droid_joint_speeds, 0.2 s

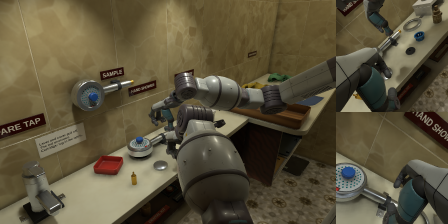R joints 71 15 -55 92 14 -90 61, 800 39 878, 3 0 -100, 99 -16 3, 27, tips 24 25 133, 25 91 135, 9 54 92. L joints 40 47 -29 125 40 -74 21, 596 196 864, -1 1 -100, -91 42 1, 16, tips 24 -33 134, 25 -84 135, 9 -55 93. Torso joints 480. Camera 226 749 1348, 55 -73 -39, -80 -60 -2

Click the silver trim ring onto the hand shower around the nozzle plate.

[-0.13, 0.49, 0.12, 0.34, 0.29, 0.30, -0.38, 0.77, 0.000, 0.000, 0.000, 0.000, 0.000, 0.000, 0.000, 0.000, 0.000, 0.00, 0.00, 0.00, 0.00, 0.00, 0.00, 0.00, 0.86, 0.000, 0.000, 0.000, 0.000, 0.000, 0.000, 0.000, 0.000, 0.000, 0.000]
